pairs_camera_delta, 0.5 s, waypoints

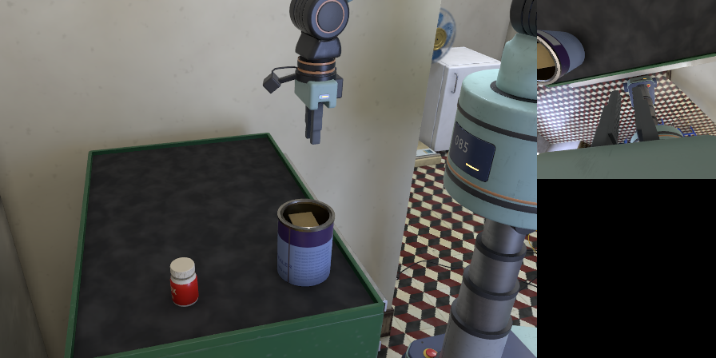R 79 -63 901, 0 88 48, -26 -47 85, 16. Camera 535, 0 -88 -48

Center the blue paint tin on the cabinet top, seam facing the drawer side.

position x=-8 y=+136 z=-156 rotation rx=-0.2 ry=-0.1 rz=+0.1
